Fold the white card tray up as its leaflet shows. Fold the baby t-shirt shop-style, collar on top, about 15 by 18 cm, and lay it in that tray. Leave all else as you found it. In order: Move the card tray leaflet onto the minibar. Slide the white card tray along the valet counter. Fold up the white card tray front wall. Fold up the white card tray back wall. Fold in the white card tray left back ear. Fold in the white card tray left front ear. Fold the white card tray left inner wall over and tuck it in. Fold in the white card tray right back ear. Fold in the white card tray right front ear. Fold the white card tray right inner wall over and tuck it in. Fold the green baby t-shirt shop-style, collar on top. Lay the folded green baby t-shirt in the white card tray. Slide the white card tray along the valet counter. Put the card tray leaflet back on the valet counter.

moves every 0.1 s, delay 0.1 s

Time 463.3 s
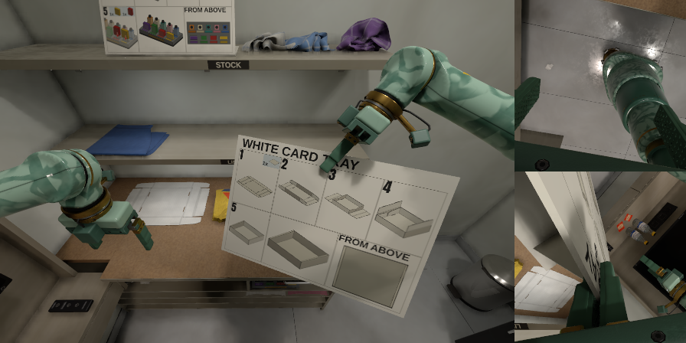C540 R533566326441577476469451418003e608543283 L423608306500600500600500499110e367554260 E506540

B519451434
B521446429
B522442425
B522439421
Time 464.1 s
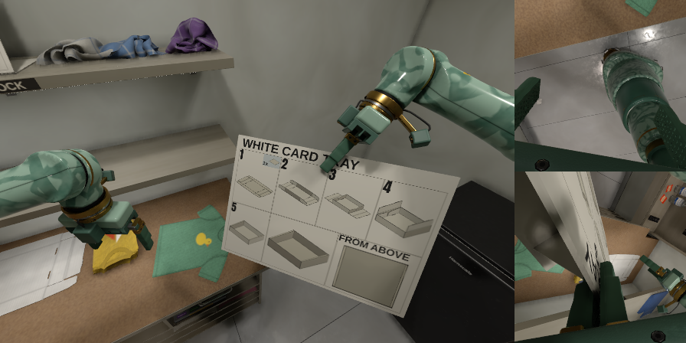C540 R533566326441577476470451419003e608543283 L423608306500600500600500499110e367554260 E506540

B520445427
B519451434
B518455440
B516461449
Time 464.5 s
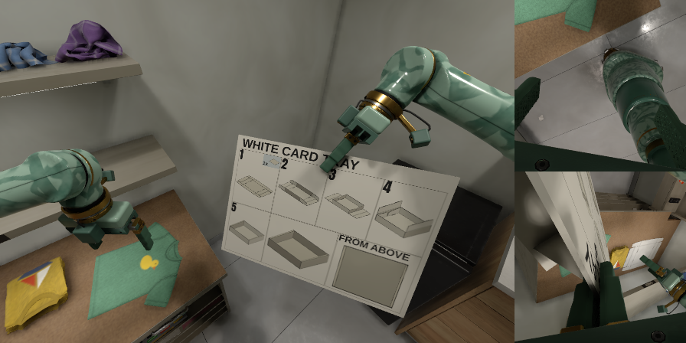C540 R533566326441577476470451418003e607543283 L423608306500600500600500499110e366555260 E506540

B513469458
B510476468
B507484478
B504491489
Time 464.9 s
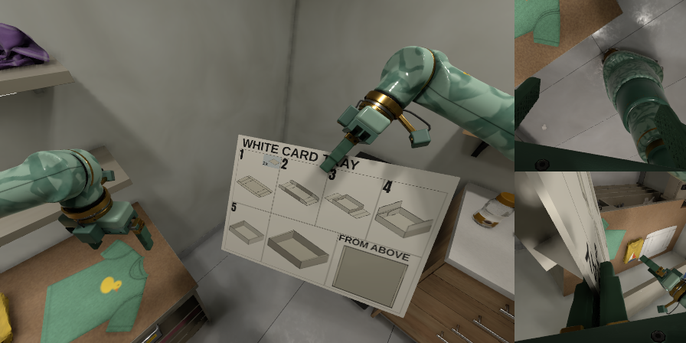C540 R532566326441577476470451418003e607543283 L423608306500600500600500499110e366555260 E506540

R497498498 B501498496
B502500499
B504501497
B506501495
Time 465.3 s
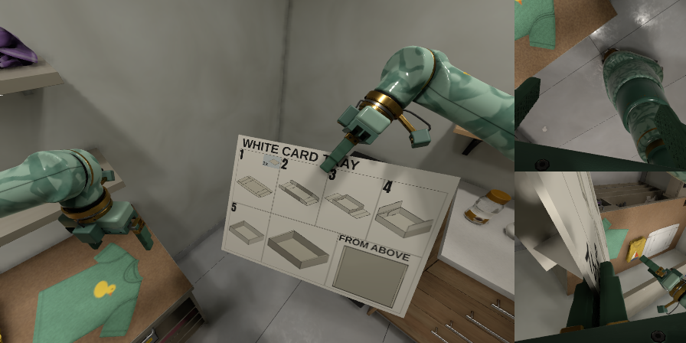C540 R533566326441577476469451418003e609543284 L423608306500600500600500499110e368555261 E506540

B507501493
B509500492
B512500490
B514501489
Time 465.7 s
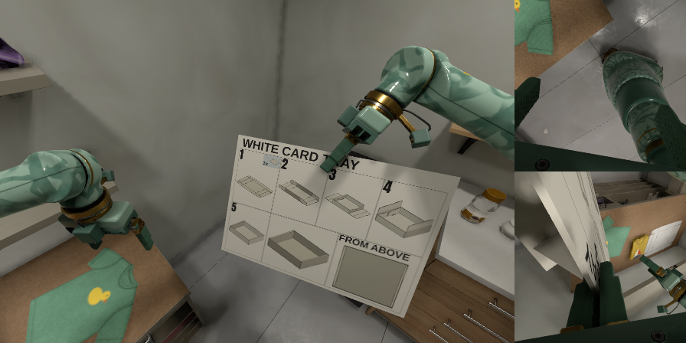C540 R533566326441577476470451418003e608543283 L423608306500600500600500499110e367554261 E506540

B515501488
B516501486
B518501484
B520501483
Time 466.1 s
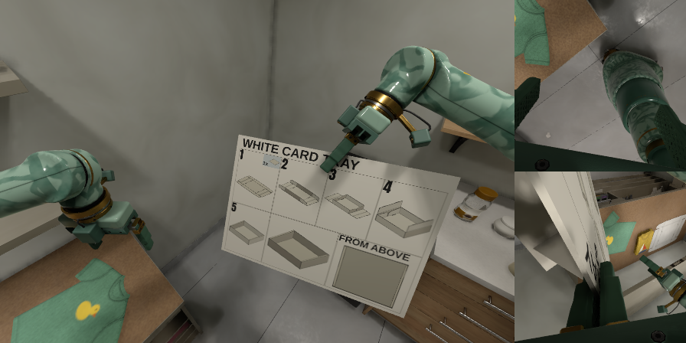C540 R533566326441577476470451418003e608543283 L423608306500600500600500499110e367554260 E506540

B522501482
B523501481
B524501479
B525501479
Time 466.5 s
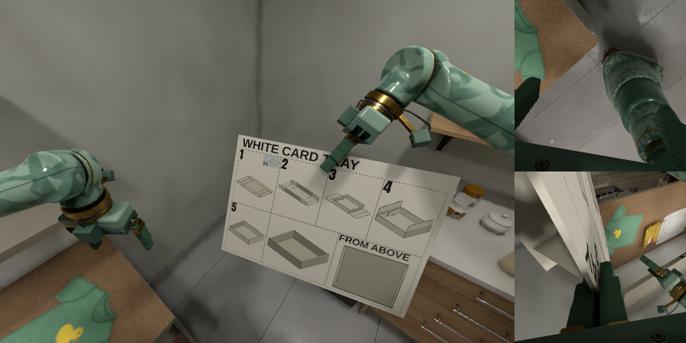C540 R533566326441577476470451418003e608543283 L423608306500600500600500499110e367554260 E506540

B526502478
B527502477
B528501476
B529501475
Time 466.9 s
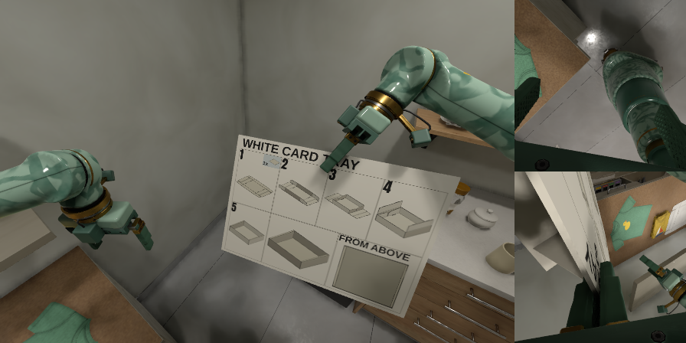C540 R533566326441577476469451418003e608543283 L423608306500600500600500499110e367555260 E506540

B530501475
B530501474
B530501474
B531502474
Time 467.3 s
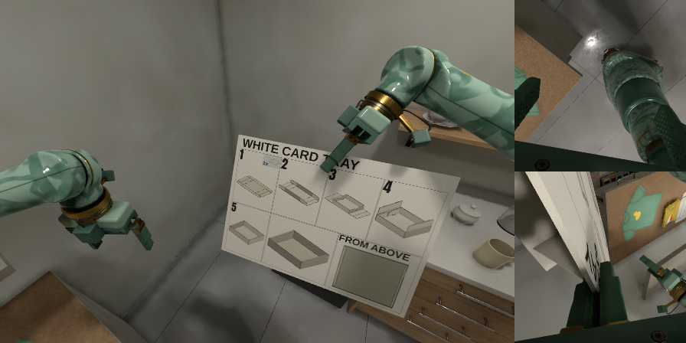C540 R533566326441577476470451418003e608543283 L423608306500600500600500499110e367554260 E506540

B532502474
B531501473
B531501473
B530502474
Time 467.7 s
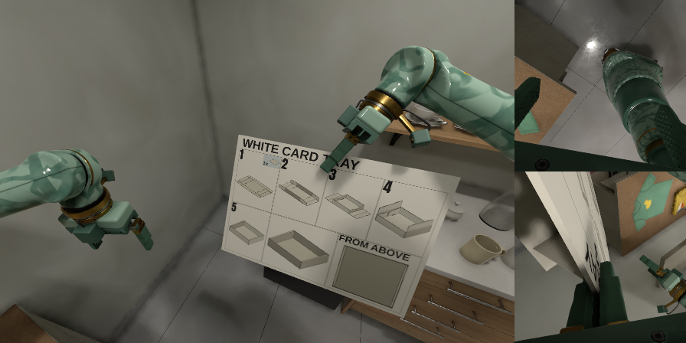C540 R533566326441577476469451418003e608543283 L423608306500600500600500499110e367554260 E506540

B530502475
B530501475
B530501475
B529501475
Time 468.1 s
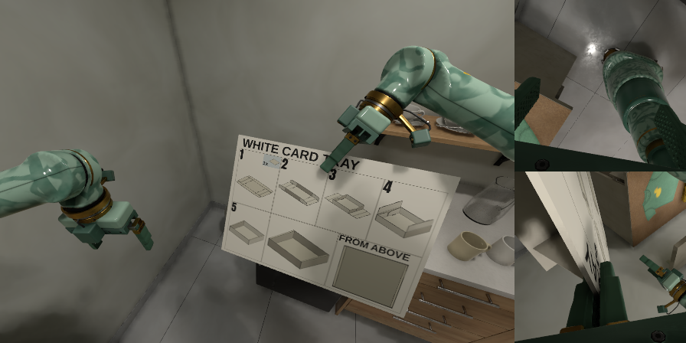C540 R533566326441577476469451418003e608543283 L423608306500600500600500499110e367555260 E506540

B528501476
B527501477
B526502478
B525502479
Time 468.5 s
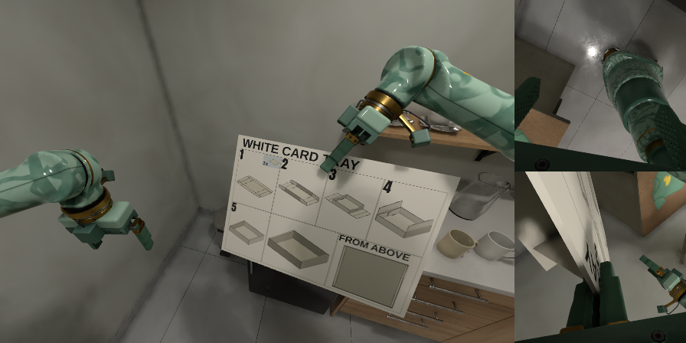C540 R533566326441577476470451418003e608543283 L423608306500600500600500499110e367554260 E506540

B524501480
B522501481
B521501482
B519501483
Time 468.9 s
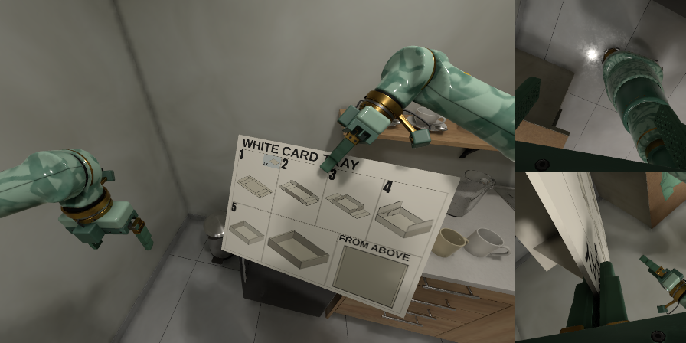C540 R533566326441577476470451418003e608543283 L423608306500600500600500499110e367554260 E506540

B518501485
B516501486
B515501488
B513501489
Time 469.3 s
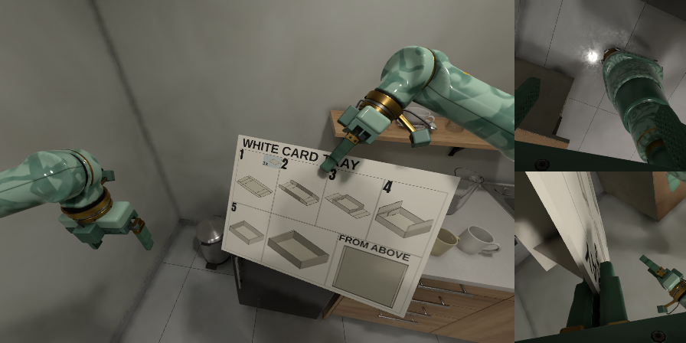C540 R533566326441577476470451418003e608543283 L423608306500600500600500499110e367554260 E506540

B511500491
B509500492
B507500494
B505501495
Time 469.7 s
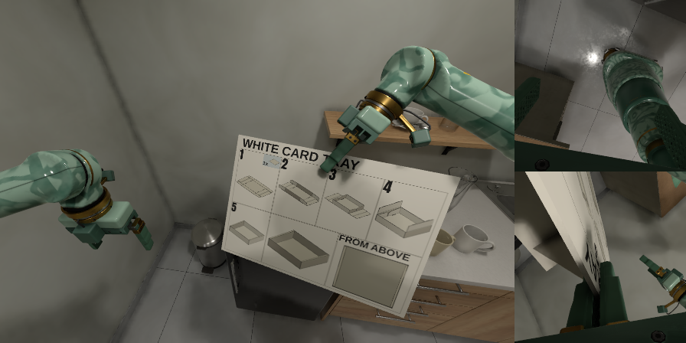C540 R533566326441577476470451418003e608543283 L423608306500600500600500499110e367554260 E506540

B503501497
hold
hold
hold
